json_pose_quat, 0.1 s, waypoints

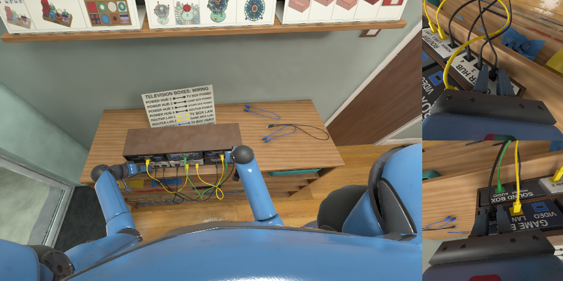R 443 -180 124, 42 -4 -91, 10 100 0, 22. L 487 259 39, 30 -57 -77, 8 81 -57, 21. Base. Camera 99 -12 873, 52 -9 -85, -17 -99 0
{"right": {"position": [0.443, -0.180, 0.124], "rotation": [0.214, 0.048, 0.976, -0.011], "gripper": 0.022}, "left": {"position": [0.487, 0.259, 0.039], "rotation": [0.156, -0.007, 0.940, -0.304], "gripper": 0.021}, "base": [0.000, 0.000, 0.000]}

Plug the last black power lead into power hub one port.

{"right": {"position": [0.438, -0.179, 0.134], "rotation": [0.219, 0.049, 0.975, -0.011]}, "left": {"position": [0.483, 0.265, 0.049], "rotation": [0.157, -0.006, 0.940, -0.303]}, "base": [-0.001, 0.001, 0.001]}
